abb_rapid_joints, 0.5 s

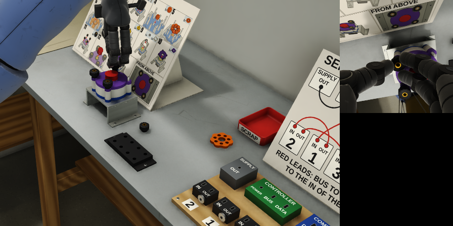R joints 133 15 -126 115 -52 29 -61, 655 7 134, 0 0 -100, -38 -93 0, 6, tips 0 -15 176, 15 14 177, -15 14 177. Torso joints 546. Camera -158 -977 832, 60 57 -56, 71 -70 5
MoveAbsJ [133.2,14.6,-125.8,114.8,-52.4,28.7,-61.5], vmax, fine, tool0;
g_MoveTo 6.3;
Set_thumb [0.0,-15.2,175.8];
Set_index [15.2,13.7,177.4];
Set_middle [-15.2,13.5,177.2];
Set_torso [545.9];

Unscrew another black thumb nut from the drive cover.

MoveAbsJ [137.2,12.0,-131.4,115.7,-44.8,29.9,-115.3], vmax, fine, tool0;
g_MoveTo 0.0;
Set_thumb [0.0,-11.6,174.3];
Set_index [15.2,10.6,176.4];
Set_middle [-15.2,10.7,176.2];
